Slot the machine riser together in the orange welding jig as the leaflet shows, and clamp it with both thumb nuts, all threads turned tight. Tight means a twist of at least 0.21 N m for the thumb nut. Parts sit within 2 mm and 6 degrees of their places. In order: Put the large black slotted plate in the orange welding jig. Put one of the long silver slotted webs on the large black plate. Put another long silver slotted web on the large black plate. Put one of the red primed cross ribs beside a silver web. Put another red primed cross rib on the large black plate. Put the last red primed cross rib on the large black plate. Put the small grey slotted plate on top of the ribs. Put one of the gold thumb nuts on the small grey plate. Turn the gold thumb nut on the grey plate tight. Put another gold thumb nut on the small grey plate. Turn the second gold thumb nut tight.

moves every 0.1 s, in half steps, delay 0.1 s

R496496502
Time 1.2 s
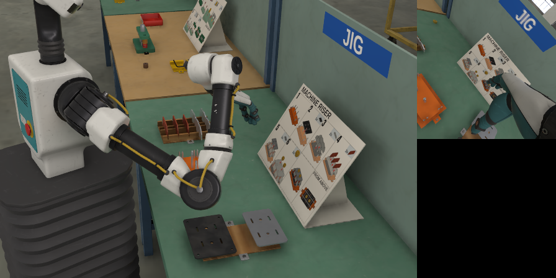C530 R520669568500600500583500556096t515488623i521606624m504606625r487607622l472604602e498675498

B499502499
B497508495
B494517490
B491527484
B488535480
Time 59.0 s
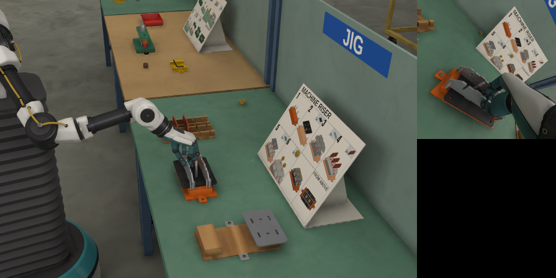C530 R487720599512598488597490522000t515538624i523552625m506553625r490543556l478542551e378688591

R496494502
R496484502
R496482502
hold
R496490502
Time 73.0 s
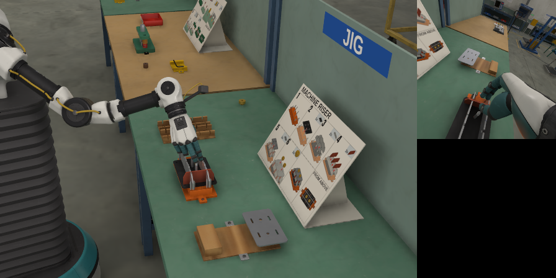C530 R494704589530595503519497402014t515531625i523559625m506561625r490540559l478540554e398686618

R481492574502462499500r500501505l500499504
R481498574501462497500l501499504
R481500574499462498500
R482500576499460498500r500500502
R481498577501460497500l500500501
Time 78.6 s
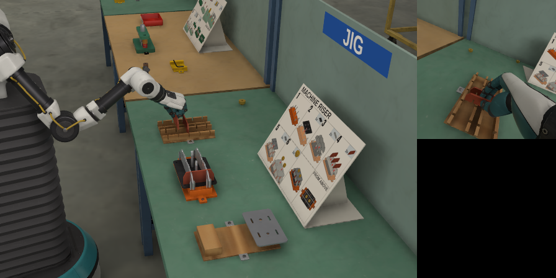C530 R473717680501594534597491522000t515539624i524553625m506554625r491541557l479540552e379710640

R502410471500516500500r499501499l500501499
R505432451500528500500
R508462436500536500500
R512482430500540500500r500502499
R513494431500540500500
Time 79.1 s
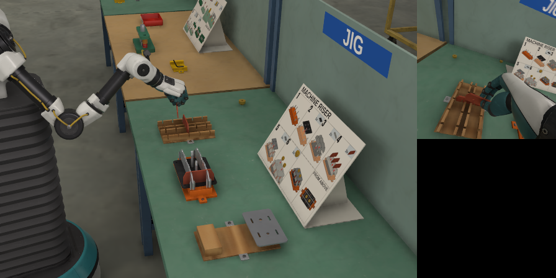C530 R476701667509594533600491498000t515539624i524553625m507554625r490542556l478542551e384705634

R511496432500538500500
R509496433498538501500
R509496433498540501500
R512498434498540501500
R511496432499538498500
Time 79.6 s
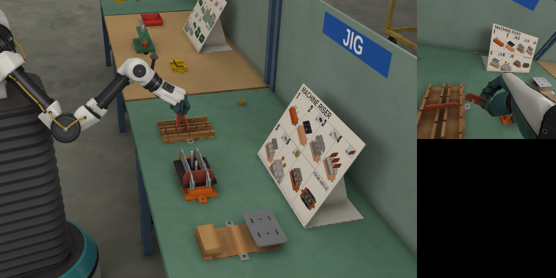C530 R480701651518594529594492467000t515539624i524553625m507554625r490543555l478542551e384705628

R511496432499538498500
R509496433500540500500
R512494434498540501500
R512494434498540501500
R512496434499538498500
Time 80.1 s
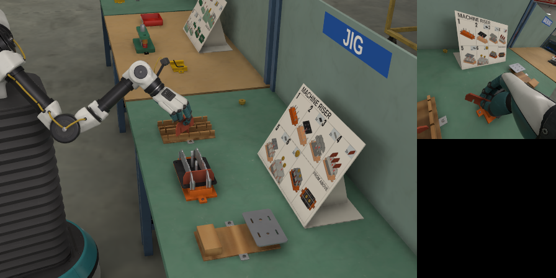C530 R484701632527594520575492435000t515539624i524553625m507554625r490543555l478542551e386702623

R511496432499540498500
R510496435500540500500
R510494435498538501500
R512494434498538501500
R512494434500538500500
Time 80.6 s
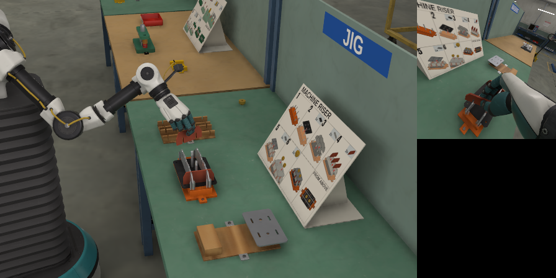C530 R488701616532594510552492415000t515539624i524553625m507554625r490543555l478542551e389698621

R513498436500538500500
R510504440497538499500
R508516452497530499500
R503530473499518498500
R499530489500508500500
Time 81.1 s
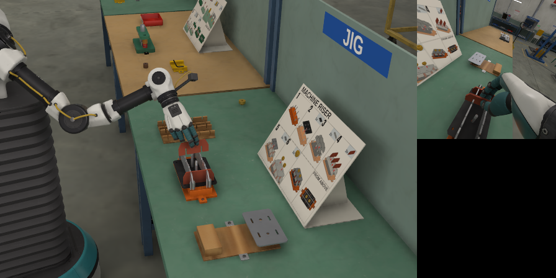C530 R492705600534594500523491403000t515539624i524553625m507554625r490543555l478542551e394693622

R496516497
hold
hold
R498498501505504502500
R499502503509506504500
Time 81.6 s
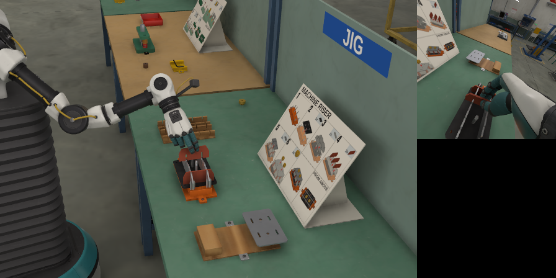C530 R492708599533594500521493403000t515539624i524553625m507554625r490543555l478542551e394693623

R499506503507506505500
R498514501504502503500
R496520502
R496524500
R496516502t502511496m499495498
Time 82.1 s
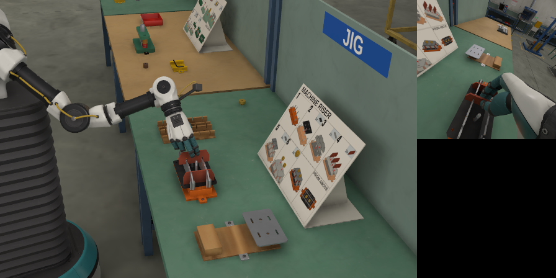C530 R492713600531595503519497402000t515539624i524553625m507554625r490543555l478542551e394693623

R498508501
R498506501
R496508502
R496506502
hold
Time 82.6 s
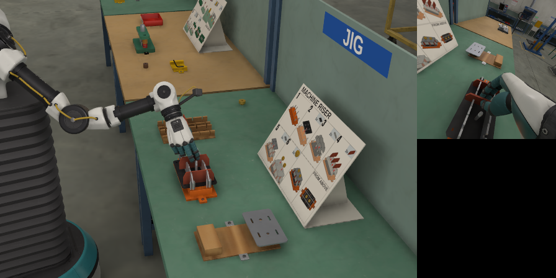C530 R492716600531595503519497402000t515539624i524553625m506554625r490543555l478542551e394694624

hold
hold
R496504502
R496512502
R496518502
R496514502
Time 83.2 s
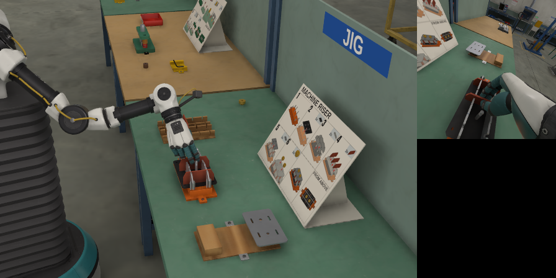C530 R492719600531595503519497402000t515539624i524553625m506554625r490543555l478542551e393695624

R496506502
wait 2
Rt501506498i499497499m500497499
Rt499500500i500499500m500499500
Rt500498500i500502500m500502500
Rt500496500i500504500m500504500
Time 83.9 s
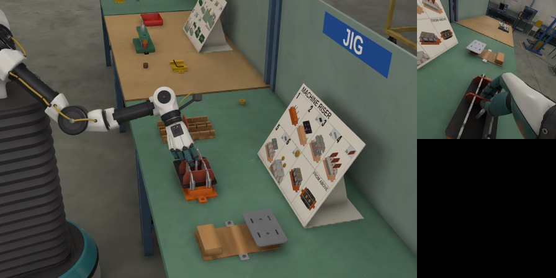C530 R492720600531595503519497402001t515539624i525554625m506555626r490543555l478542551e393695624

Rt500495500i500505500m500505500
hold
Rt501493501i501506501m500502500
Rt501491501i501507501
Rt501490502i501508501
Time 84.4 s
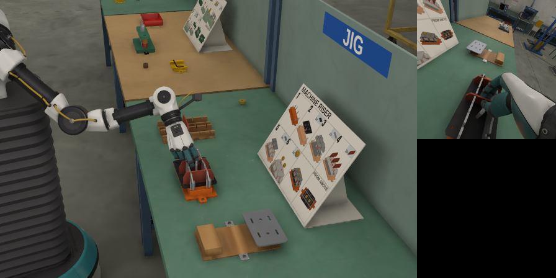C530 R492720600531595503519497402002t514540623i524554624m506560626r490543555l478542551e393695624

Rt502489502i501509501
Rt502488502i501510502
Rt503487502i501511502
R498484501t503485502i501512502
R498460501t504484502i502513502
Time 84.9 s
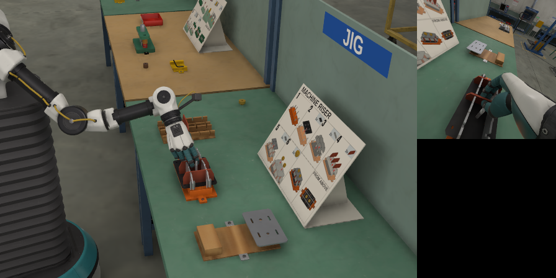C530 R492720600531595503520497402002t513540622i524554624m506560626r490543555l478542551e393695624

R498430508500498500500t505484503i502513503
R498412522500492500500t506488502i502511502
R494422540499480498500t502494501i500497500
R491450555499470498500t499506500i499493499r500498504l500499503
R488482566499462498500t497509499i498493499r500499503
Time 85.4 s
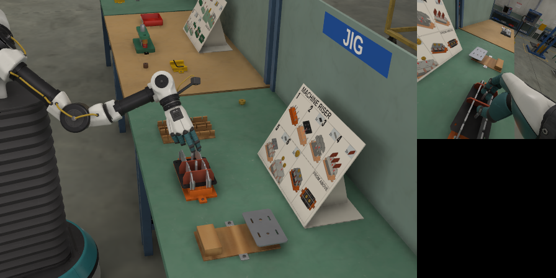C530 R492705605531595506529496404024t518523625i526566626m506560626r490543556l478542551e394693623

R490494569499460498500r500498507l501498506
R492500568502460499500t498505500r500499504l500499503
R492498568502462499500m500501500
R491498571501460497500t500501500r500500502l500500502
R491500571499460498500
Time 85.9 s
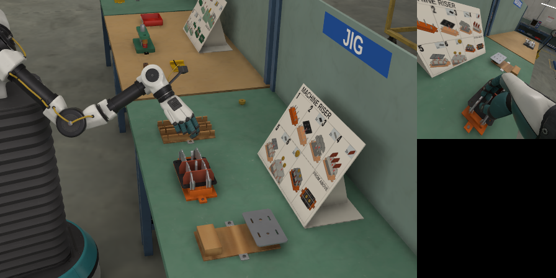C530 R489704623528595516560496420013t515533625i524561625m506560626r490541562l478540556e389699625

R492500568499460498500r500500502
R493498570501460497500r500500502l500500502
R491500571501460497500
R490500569499462498500r500500502
R491500571500460500500l501500501
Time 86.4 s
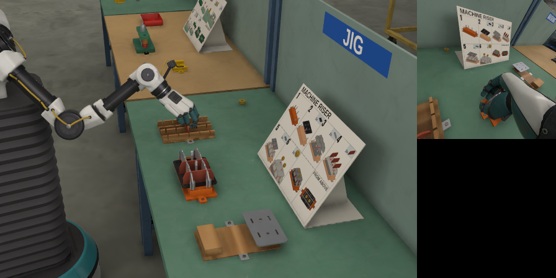C530 R487705641523594524584494445013t515533624i524561625m506561626r490541565l478539559e387702629

R493498570502460499500
R493498570501460497500
R492498568501462497500
R493498570501460497500
R493500570499460498500
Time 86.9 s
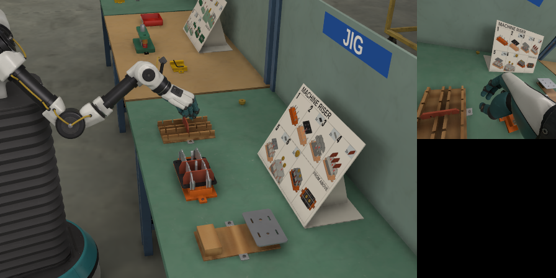C530 R486706657515594530596493474013t515533624i524561625m506561626r490541566l479539560e387703634

R491500571499460498500
R491500571499462498500
R492512568501462497500
R493532566502464499500
R494546551502472499500
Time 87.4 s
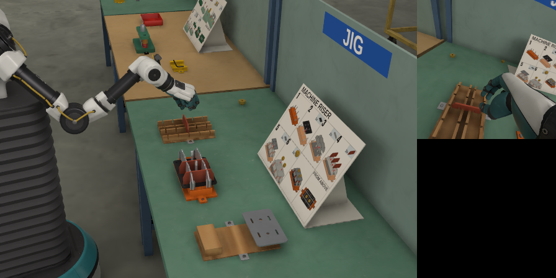C530 R484709676504594533599491512013t515533624i524561625m506561626r490541566l479539560e388703643

R495552528500484500500
R496542509
R496518502
hold
hold
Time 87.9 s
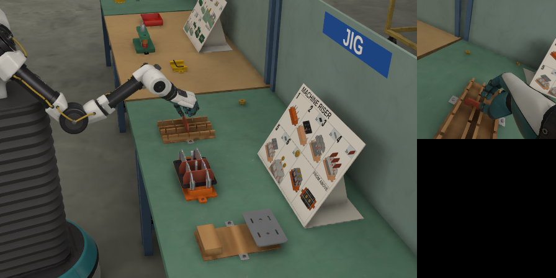C530 R483718682500594533597492522013t515533624i524561625m506561626r490541566l479539560e386704644

R496514502t500497500i500503500m500502500
R496530502
R496538502i500502500m500502500
R498528501
R498514501501500497500
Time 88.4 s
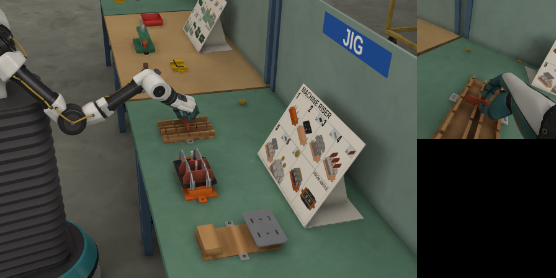C530 R483724682500594533597492522018t515530624i524563625m506563626r490541566l479539560e384706645

hold
hold
hold
Rt500505500i500495500m500494500
hold
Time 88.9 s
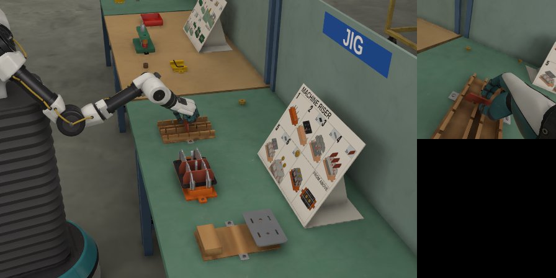C530 R483726682501594534597491522016t515531624i524562625m506562626r490541566l479539560e383706644

Rt500505500i500495500m500494500
Rt500505500i500495500m500494500
Rt500504500i500495500m500494500
Rt500504500i500495500m500494500
Rt500501500i500495500m500499499
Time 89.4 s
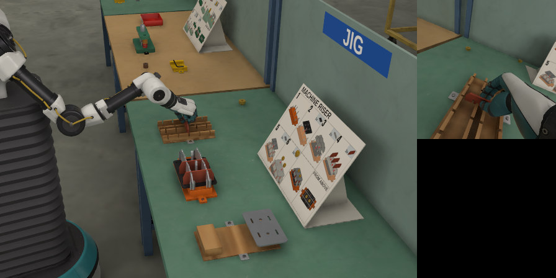C530 R483726682501594534597491522002t515537625i524554626m506553626r490541566l479539560e383706644

Rt500505498i499499499m500498498r500500499
Rt501509496i499498498m500496497r500500497l500500498
Rt501513495i498497497m500494497
Rt501511496i499496498r500500497l501500497
Rt501510497r500500497
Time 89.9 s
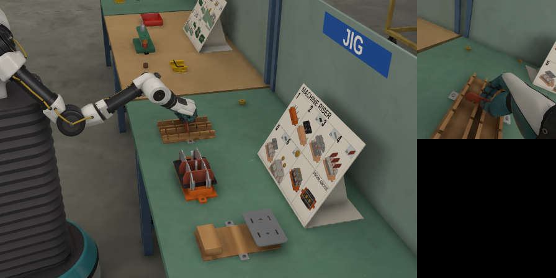C530 R483726682501594534597491522000t515539624i523554625m507553625r490541563l479539558e383706644

Rl501500498
Rr500500497l500500498
R498486501
R498474501r500500497l500500498
R498456501
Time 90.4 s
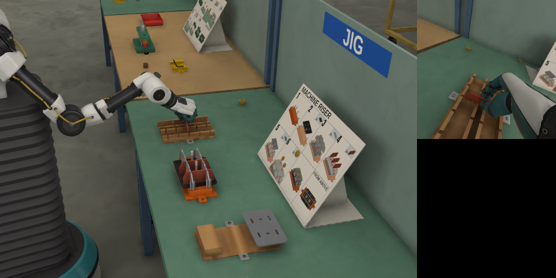C530 R483724682501594534597491522000t515539624i524554625m507553625r490540560l479540555e384706644

R496440502r500501497l500501498
R498422496500502500500
R499404489500508500500
R498412476498516501500r499501499l500501498
R498432460500528500500
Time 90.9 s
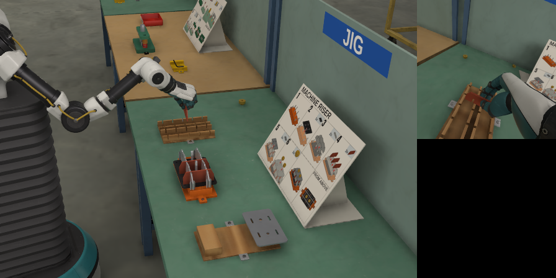C530 R483706680503594534598491516000t515539624i524554625m507553625r490541557l479541552e389702644

R499462448500536500500
R499482444500538500500r500501499
R500490443500538500500
R499496444498538501500
R500496445498538501500
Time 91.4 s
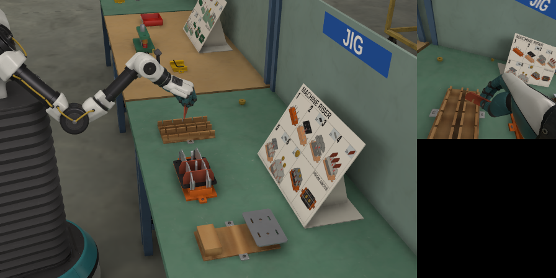C530 R484701665514594531598491483000t515539624i524554625m507553625r490543556l478541551e388703640

R500496445500540500500
R500496445500540500500
R500496445498538501500
R500496445498538501500
R501494444499540498500
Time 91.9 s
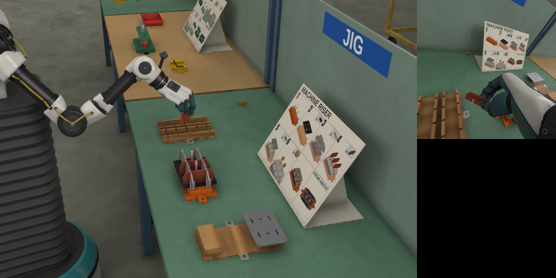C530 R485701652522594525588492454000t515539624i524554625m507553625r490543556l478541551e387703637

R500496445499538498500
R500496445498538501500
R500496445498538501500
R502494446500540500500
R500496445500540500500
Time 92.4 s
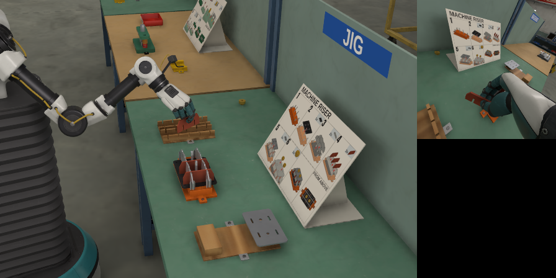C530 R487701636530594515565491425000t515539624i524554625m507553625r490543556l478541551e389702635

R500494445500538500500
R500494445497538499500
R501494447497538499500
R501500447498538501500
R502504449500538500500
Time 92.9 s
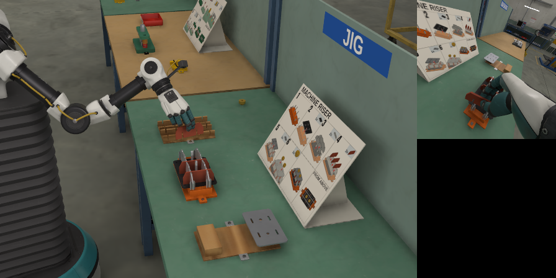C530 R488701621533594504536491407000t515539624i524554625m507553625r490543556l478541551e392698633

R500516459500530500500
R498530476500518500500
R497530490500508500500
R496516497
hold
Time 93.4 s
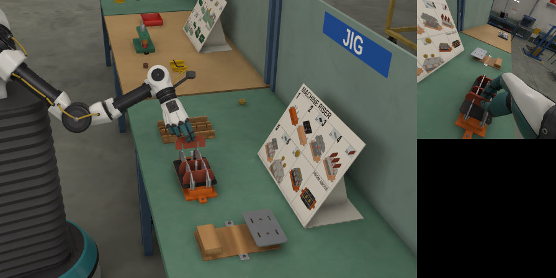C530 R489708615534594499522491403000t515539624i524554625m507553625r490543556l478541551e393697633

hold
hold
R496498502498496501500
R496502502496490502500
R496510500
R497516499
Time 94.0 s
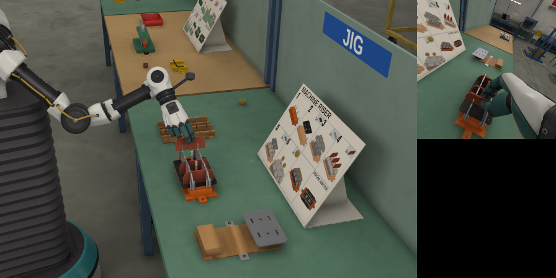C530 R488709615533595499526490404000t515539624i524554625m507553625r490543556l478541551e392698632

R498520501
R496522502
R496516502i499497499m499494497
R496510502
R498506501
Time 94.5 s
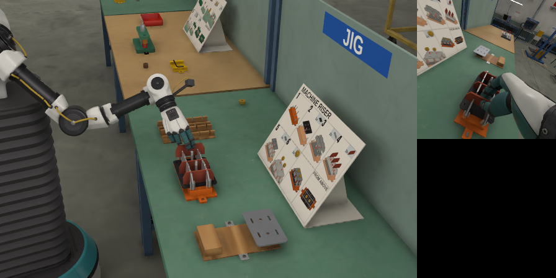C530 R488714615533594499526490404000t515539624i523554625m507553625r490543556l478541551e390700632

R496508502
R496504502
hold
R498496501
hold
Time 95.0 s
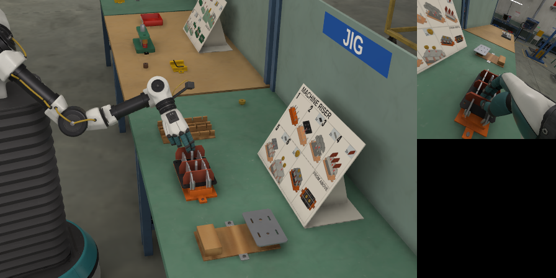C530 R488716615533594499526490404000t515539624i523555625m507553625r490543556l478541551e390700632

hold
R496504502
R496514502
R496518502
R496514502
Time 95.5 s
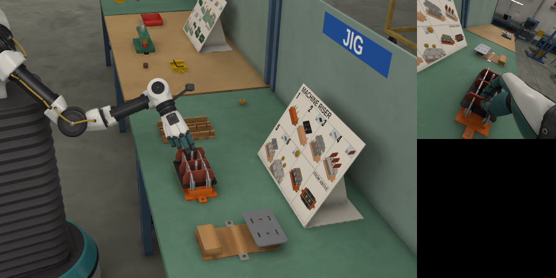C530 R488719615533595499526490404000t515539624i523555625m507553625r490543556l478541551e389701632

R496506502
R496500502
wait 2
Rt500505499i500498500m499497499
Rt500499500i500499500m500499500
Rt500498500i500502500m500502500
Rt500496500i500504500m500504500
Rt500496500i500505500
